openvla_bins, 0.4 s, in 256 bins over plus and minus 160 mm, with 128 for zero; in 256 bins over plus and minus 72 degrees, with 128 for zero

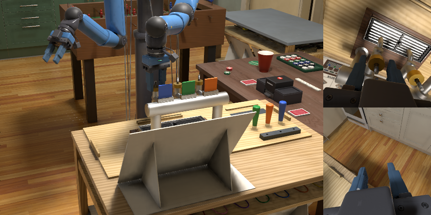R -447 -196 1758, -34 87 -37, -90 -18 39, 42. L -21 -79 1616, -1 91 41, 82 -23 53, 42. Base. Camera 838, 1 -91 -41

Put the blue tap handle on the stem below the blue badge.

128 128 128 128 128 128 113 149 123 104 126 126 127 115 128 128 128
